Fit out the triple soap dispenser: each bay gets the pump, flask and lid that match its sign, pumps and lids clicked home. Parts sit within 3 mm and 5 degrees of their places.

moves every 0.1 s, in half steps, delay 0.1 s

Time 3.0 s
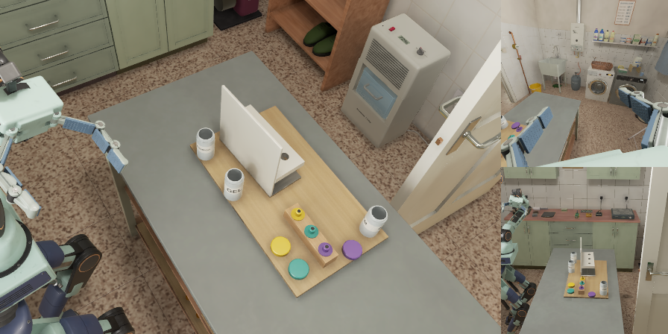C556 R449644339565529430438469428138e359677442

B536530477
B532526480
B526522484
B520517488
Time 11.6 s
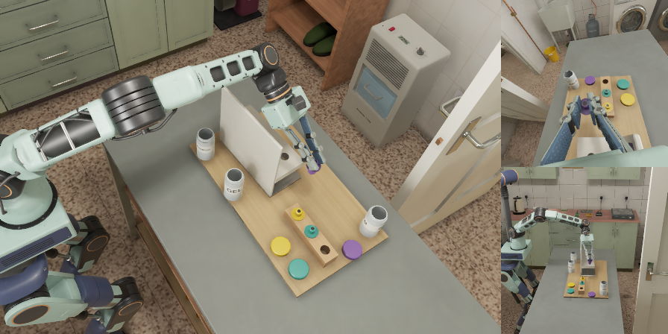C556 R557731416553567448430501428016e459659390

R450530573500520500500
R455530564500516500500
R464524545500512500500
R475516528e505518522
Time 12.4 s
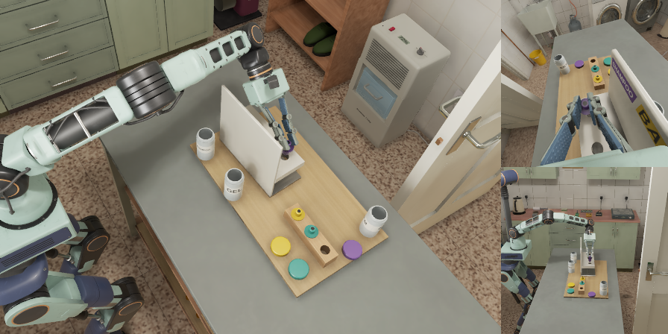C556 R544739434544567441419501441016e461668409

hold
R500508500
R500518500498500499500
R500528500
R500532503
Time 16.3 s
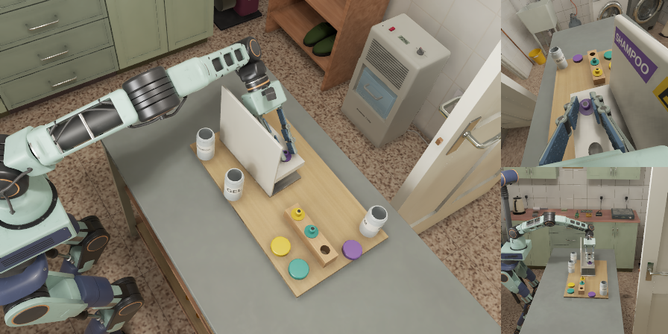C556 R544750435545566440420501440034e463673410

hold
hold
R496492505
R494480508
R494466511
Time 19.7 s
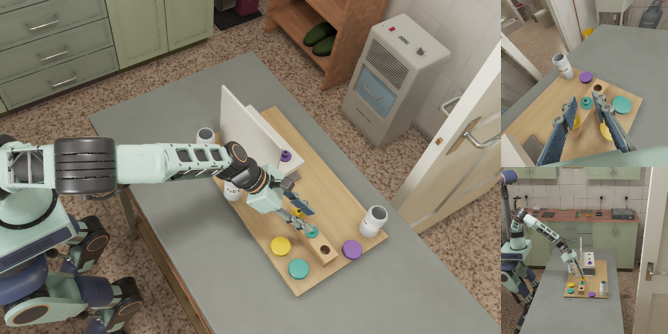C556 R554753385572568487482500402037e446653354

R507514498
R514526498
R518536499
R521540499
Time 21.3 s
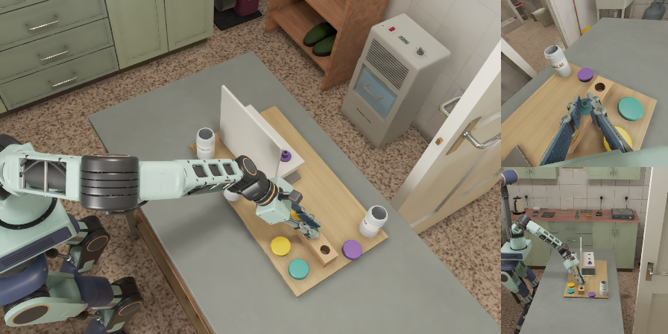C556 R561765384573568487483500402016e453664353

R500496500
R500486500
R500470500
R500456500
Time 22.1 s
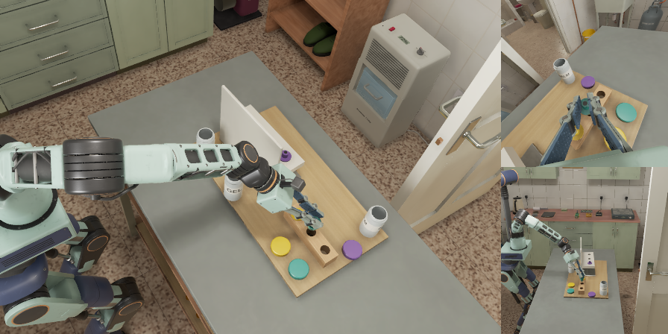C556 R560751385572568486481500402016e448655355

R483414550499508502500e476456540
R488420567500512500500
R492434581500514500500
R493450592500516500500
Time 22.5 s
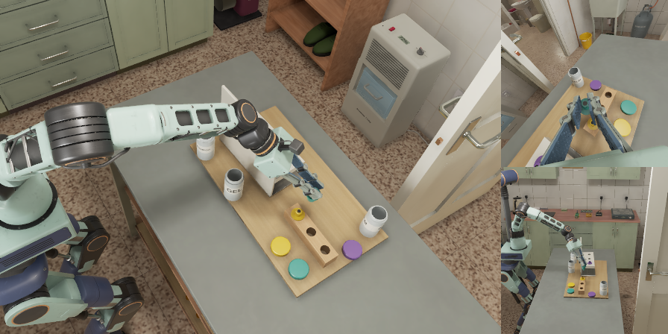C556 R557732397571568481474500403016e443646363

R490464597500516500500
R483478599498516499500
R471490597498516499500e526516567
R458500594500516500500e523518564
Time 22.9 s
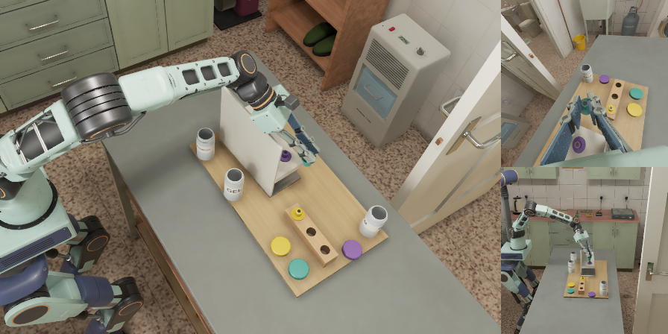C556 R554725419568568472463500407016e447646378

R451510591500516500500
R446514590500516500500
R445518589500516500500
R443518585500514500500
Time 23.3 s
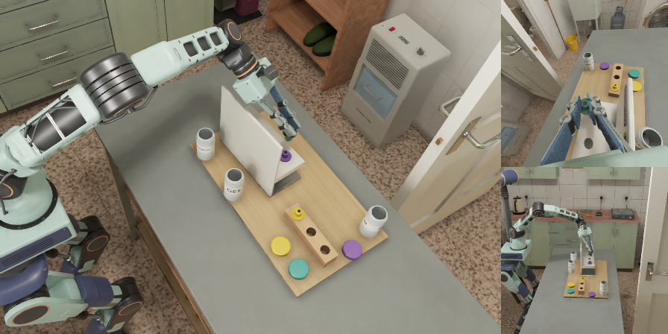C556 R543727440564568464451500413016e451650394

R440522585500514500500e510530572
R438526581500514500500e510534572
R440532572500514500500e505534568
R441534558500512500500
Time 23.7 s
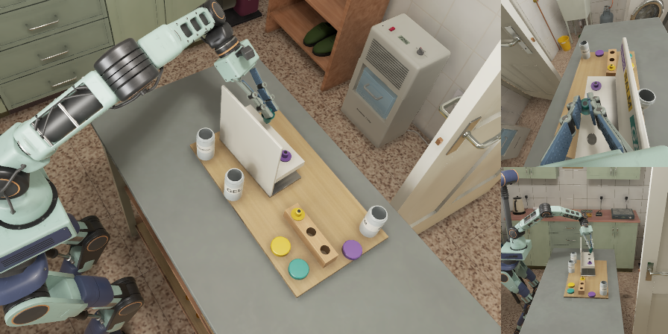C556 R529733458560568457442500419016e453656410

R453528539500508500500
R469518523
R484512510
R495506503
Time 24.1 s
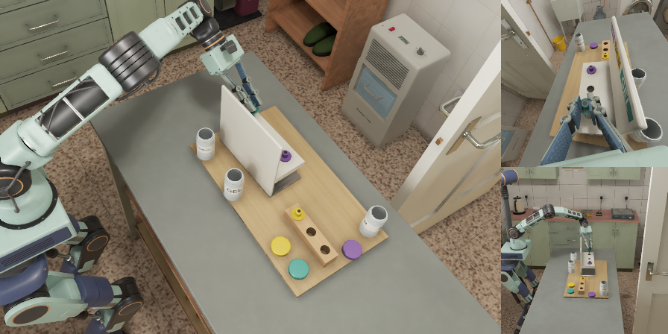C556 R520738466558567454438500422016e453661419

hold
R500500500
hold
R502504501500502500500
R503512502
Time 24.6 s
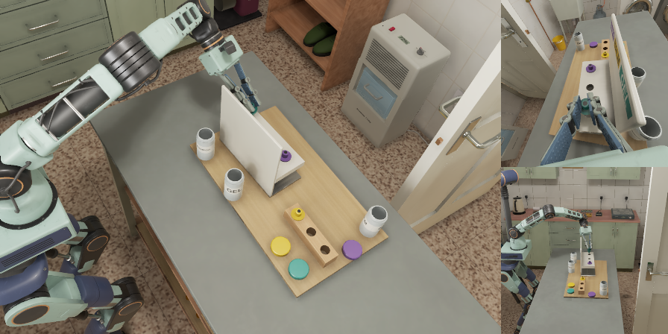C556 R520738466558567454438500422016e453661420

R502524504
R500532503
R500536500
R500532500
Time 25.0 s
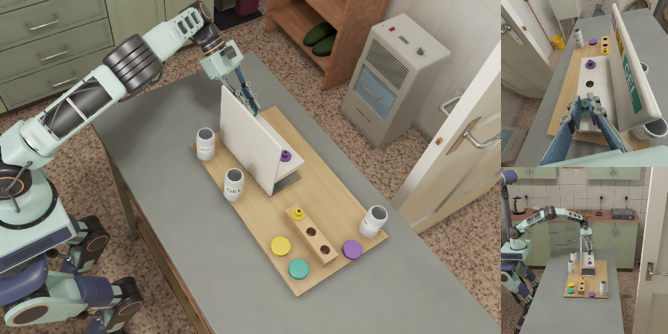C556 R520744467558567454437500422016e454664421

R500524500
R503520500
R500510500
R500504500
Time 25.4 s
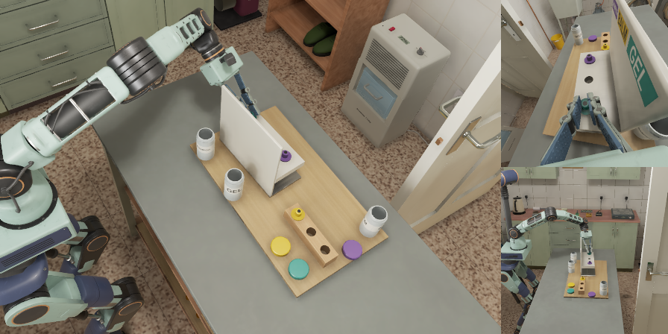C556 R520749467558567454437500422016e455666422

hold
hold
hold
R500510500
R501520498
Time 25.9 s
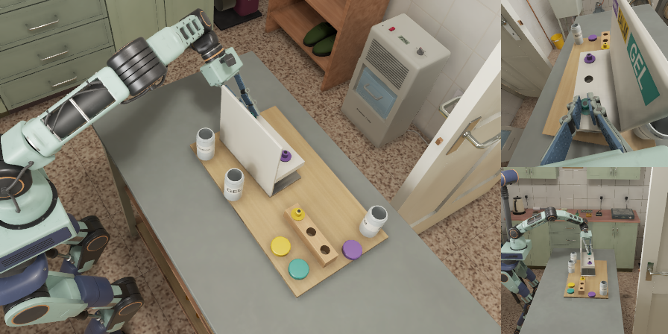C556 R520750467558567454437500422016e455666423

R501528498500500503500
R501540498501500506500
R501546498
R503552500501500508500
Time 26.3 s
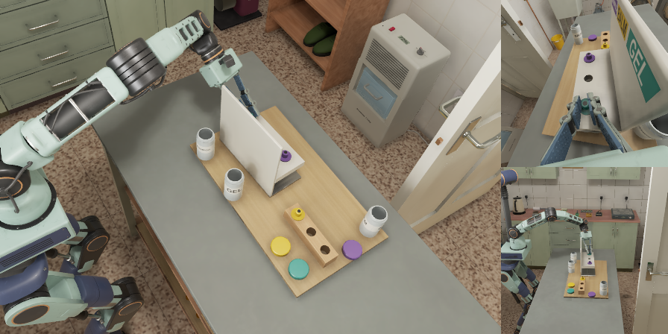C556 R520750467558567454437501422016e456668423

hold
hold
R503554500
R504556498
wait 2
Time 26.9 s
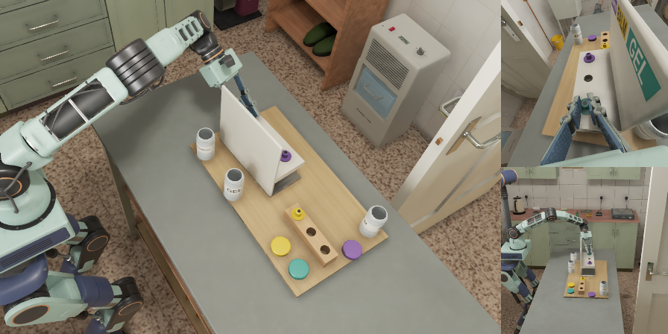C556 R520750467558567453437501422016e456668424

R503540500502498507500
R503524500502498504500e507504491
R501510498
R501498498502500501500
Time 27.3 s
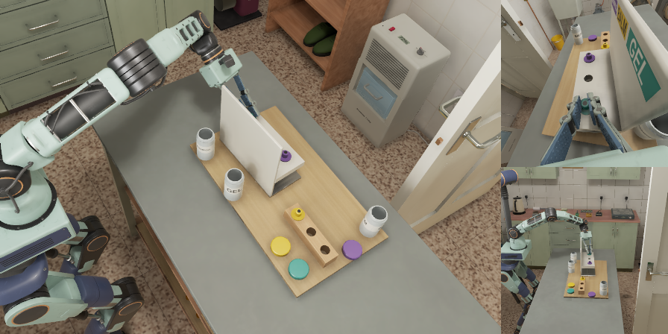C556 R520750467558567454437501422016e456668423

R501496498
hold
hold
R501496498500500500521
hold
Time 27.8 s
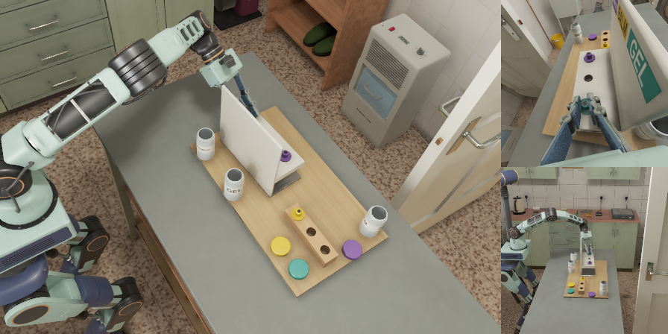C556 R520750467558567454437501422016e456667422

hold
hold
hold
hold
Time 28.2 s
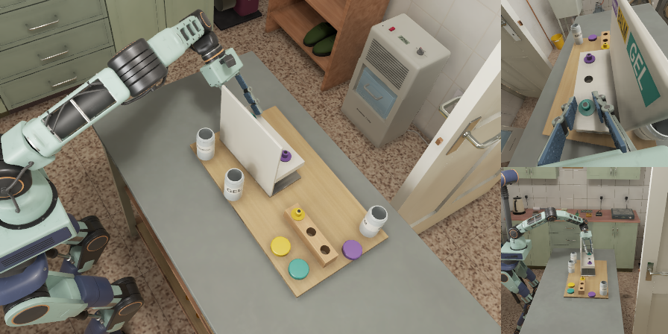C556 R520750466558567454437501422037e456667422

R498496503
R493486505
R493472509
R494462513500498500500
R509454507500494500500
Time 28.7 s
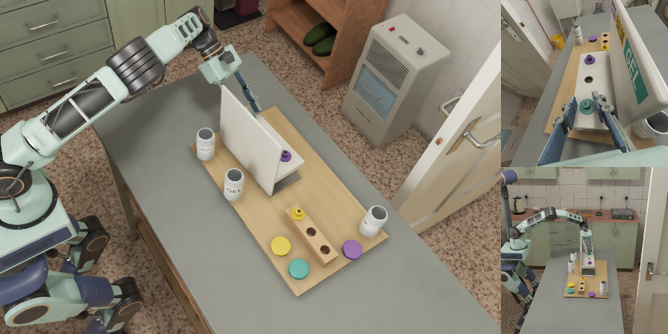C556 R519747468558567454437501422037e455665422

R533450493500490500500
R552452470500484500500
R562456447500478500500
R563458427500474500500e498456409
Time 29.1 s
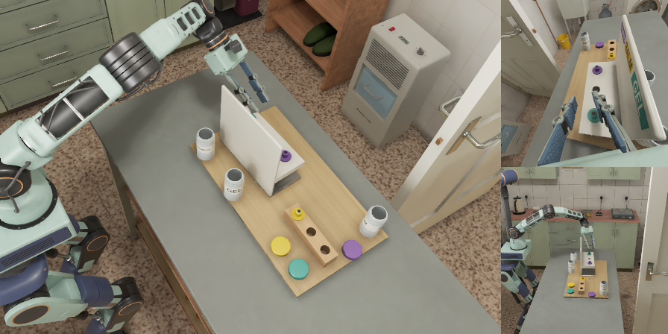C556 R526736466561567459443501418037e453660417

R559466419502474501500
R557474415500474500500
R554476413500474500500
R553478411500474500500
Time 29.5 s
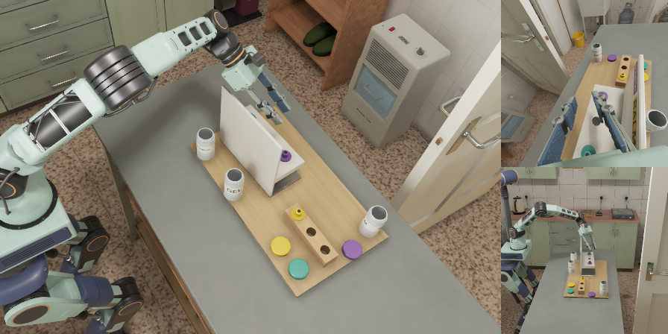C556 R539728448568568471461500408037e451650397

R552480406500474500500
R546486407500474503500e473482412
R542492403499474502500e471488411
R531502400500472500500e469492414
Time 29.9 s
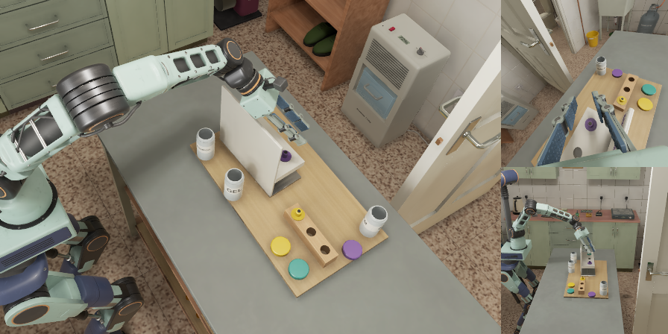C556 R550724428571568485480500402037e445644378

R521514399500472500500
R508526407500474500500
R497542421502474501500
R482560439502476501500
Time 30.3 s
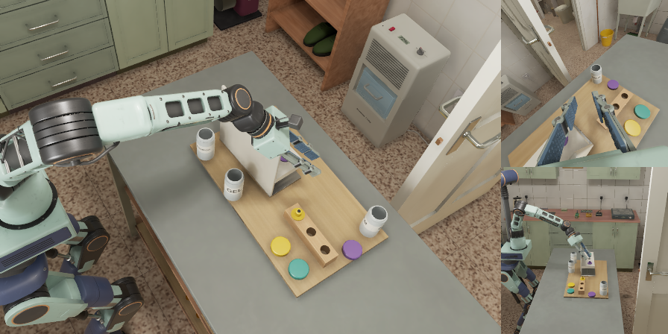C556 R555727406573569500501499400037e438643360

R471578454500478500500e489522443
R467586468500480500500e500536442
R470584476500482500500e508546442
R480566487500488500500e510544452
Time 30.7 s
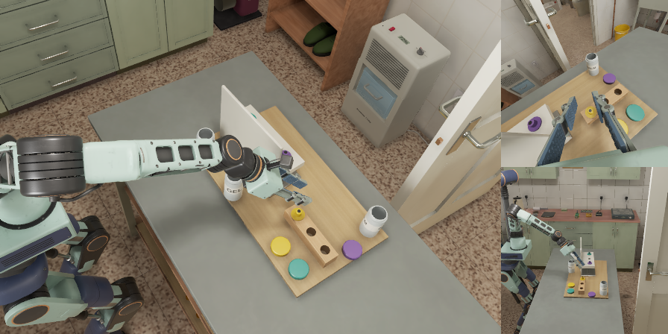C556 R549743395571569513518500402037e436648347

R489544494500492500500
R496524499
hold
hold
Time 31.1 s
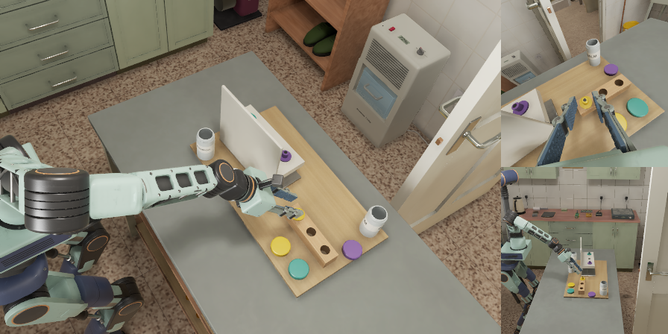C556 R546754394570569518525500403037e438656339

hold
R504506501
R509514502
R516526505
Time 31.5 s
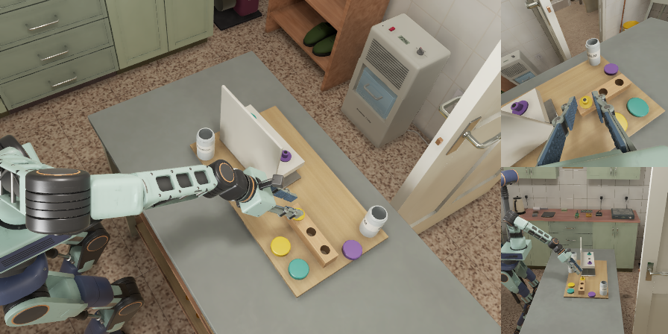C556 R546754394570569518525500403037e438656339

R519536508
R522542507
R521540506
R516530505
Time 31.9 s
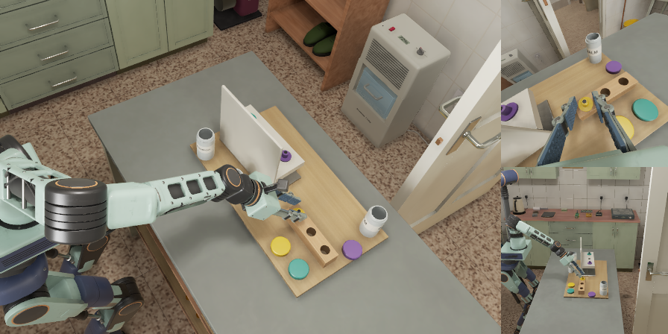C556 R550761395570569518525500403037e444663338

R510518503
hold
hold
hold
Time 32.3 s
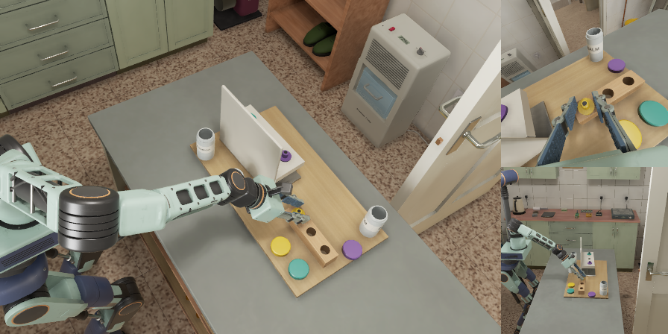C556 R553766396570569518525500403037e447668338

hold
R501500498500500500462
hold
hold
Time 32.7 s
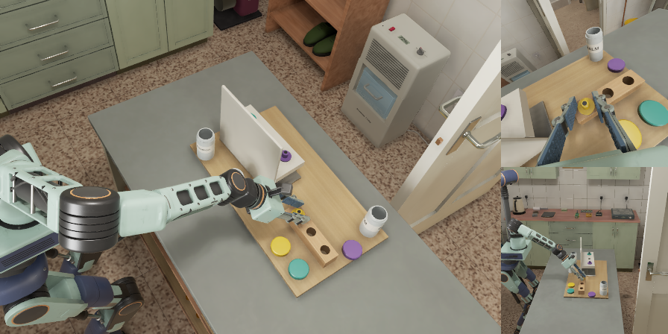C556 R553766396570569518525500403037e447668338

R500500497
R500498497
R500488497
R501476498
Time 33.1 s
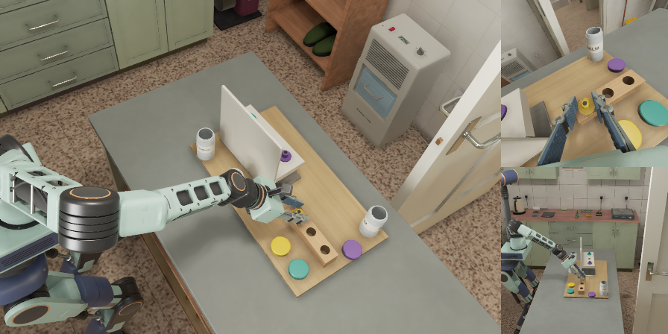C556 R553766396570569518525500403035e447668338

R501462498
R501450498
R504438501499504502500e480444535
R509430507499510502500e483442548
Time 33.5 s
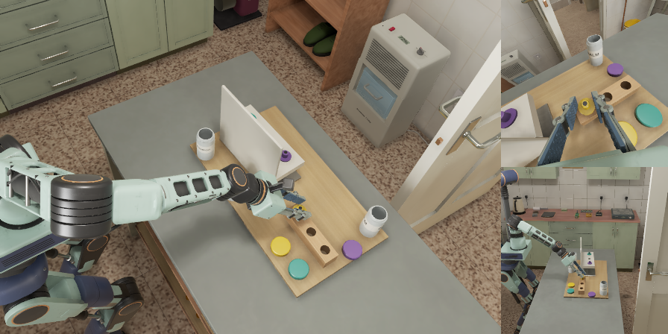C556 R553758395570569518525500403035e444661341

R520416516500520500500
R527410524498530499500
R525418536498536499500
R517432547500538500500
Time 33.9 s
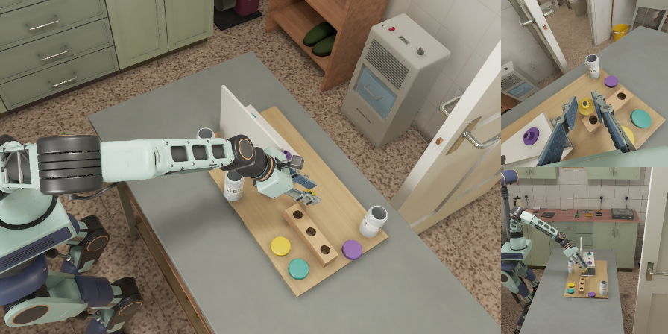C556 R557740398572569508511500401035e441649353

R505450558500538500500
R495466567498538499500
R484482574498538499500
R473492576500538500500e532516579
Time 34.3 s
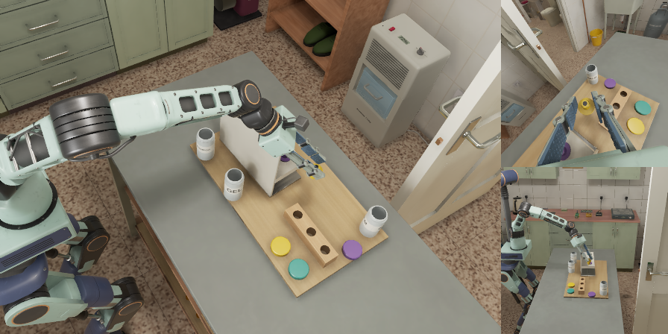C556 R559729411571569487482500402035e445646370

R463500573500538500500e532522579
R457508570498538499500e529526582
R453514572498538499500
R450520570500538500500
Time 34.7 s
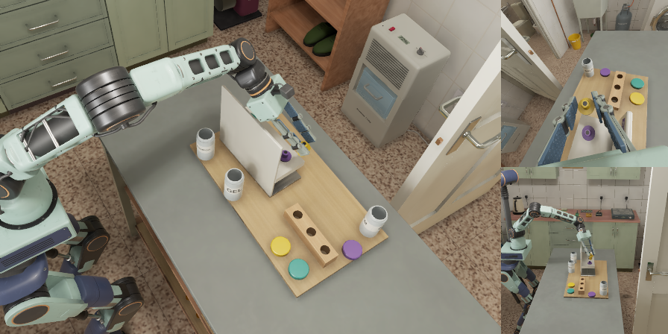C556 R551728427565569467454500411035e452650388

R448524569500538500500
R448528566500538500500
R451532555500534500500
R457530545498528499500
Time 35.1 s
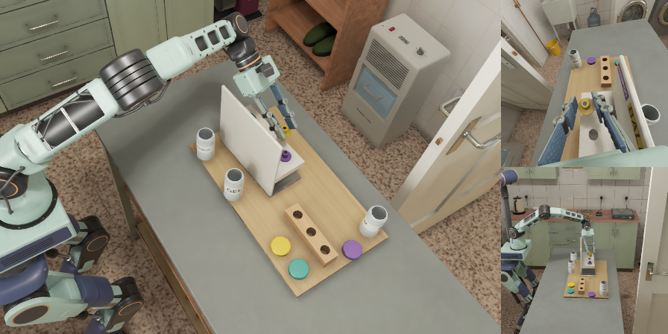C556 R540733443553569450431500428035e456659408

R469524532500520500500
R481516521500512500500
R492508507
R496502502
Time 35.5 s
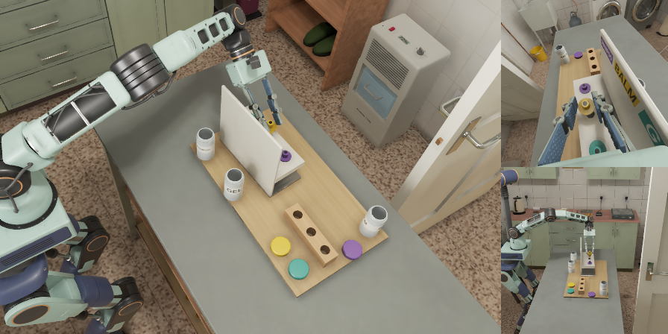C556 R533738450544568441420500440035e457667419

hold
hold
R502508501
R502518501502500501500
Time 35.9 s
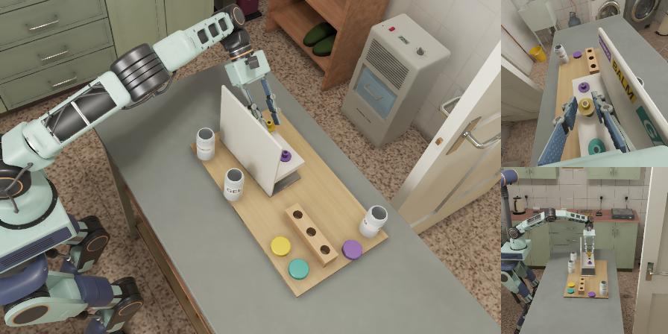C556 R532739450544568441420501440035e457667419

R502530501
R501534498
R500532500
R500528500
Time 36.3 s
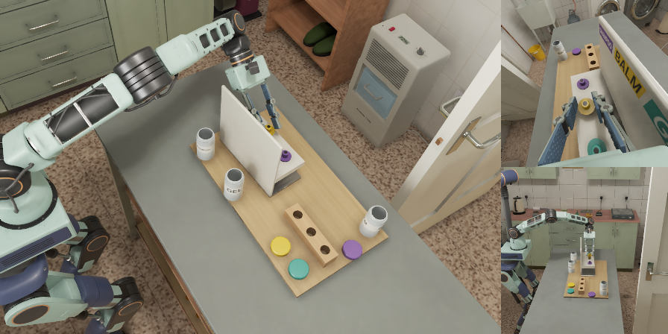C556 R532744450544569442420501441035e458670419

R500522500
R500516500e507512498
R500508500
hold
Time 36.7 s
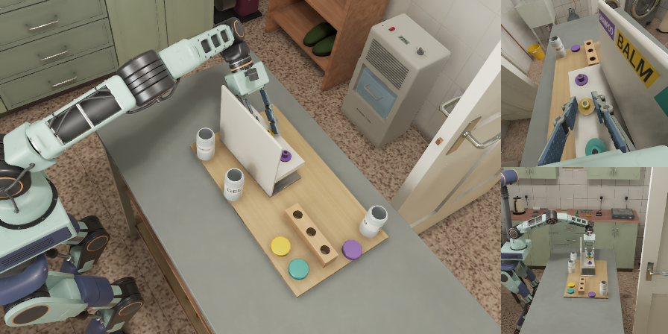C556 R532749451544569442420500440035e460672420

hold
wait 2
R500500500500500500510
R500500500500500500507
hold
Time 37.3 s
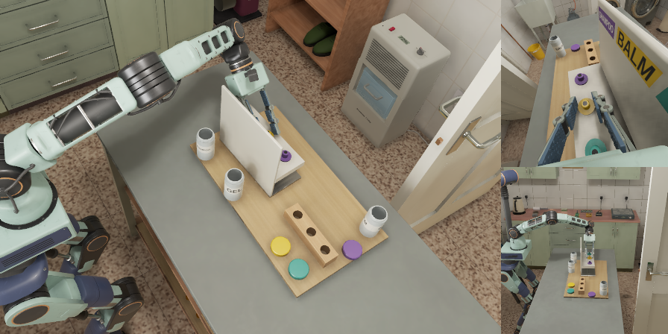C556 R532750450544569442420501440035e460672419

hold
R498498503
R495496506
R495496509
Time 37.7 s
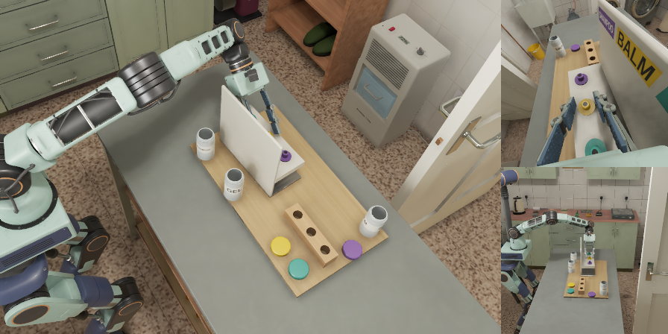C556 R532750451544569442420501440042e460672420

hold
hold
hold
R501500498500500500460
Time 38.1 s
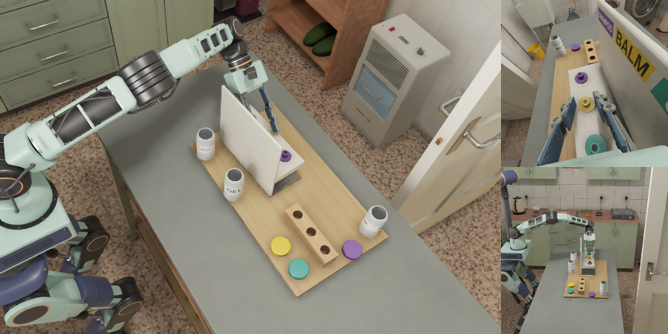C556 R532749452544569442420501440042e459672420

R500500500500500500460
R500500500500500500461
hold
hold
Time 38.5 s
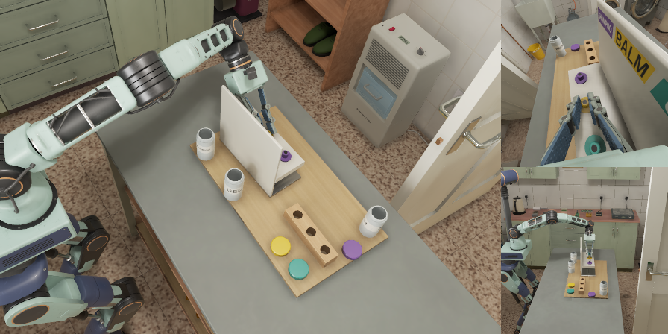C556 R532749452544569442420501440017e459672420

hold
R500506500
R500514500
R500526500499500502500
R500538500499500504500
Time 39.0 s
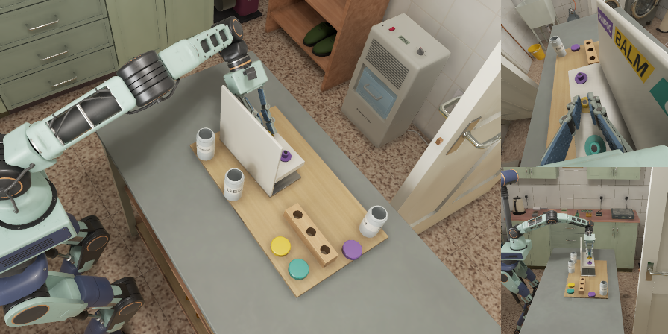C556 R532749452544568442420501440016e460672420

R500544500502500507500
R501546498
R503548500
hold
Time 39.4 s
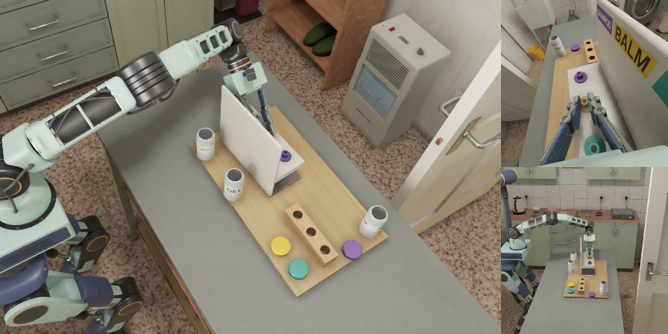C556 R531750452544568441419501441017e460674421

hold
R503554500503500510500
R503558500
hold
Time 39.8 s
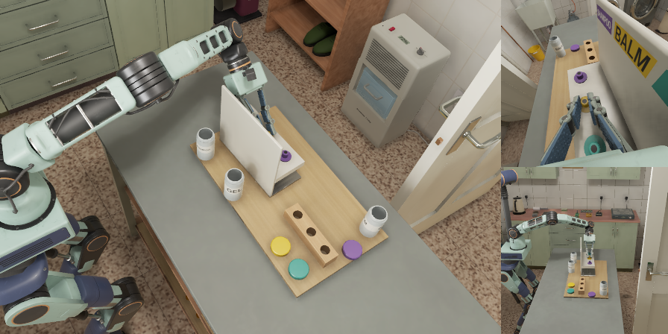C556 R532750452544568441419500441016e460675422

hold
R501542498503498505500
R500524500
R500510500502500504500
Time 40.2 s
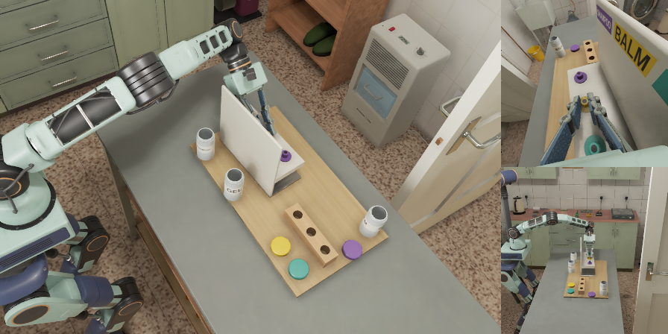C556 R531750452544567441419501441016e460674422

R500498500502500501500
R500496500
hold
hold
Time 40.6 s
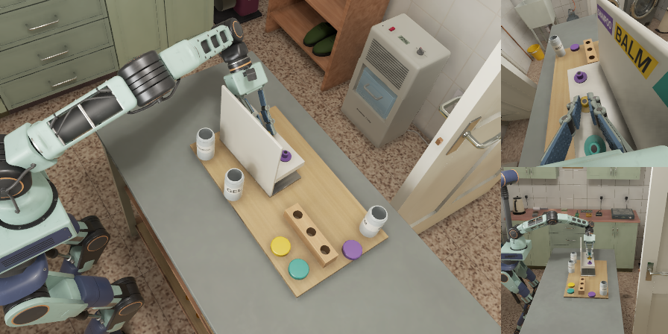C556 R532750452543568441419500441016e459673421

hold
hold
R499494502
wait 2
R499494502500500500540
R499494502500500500540
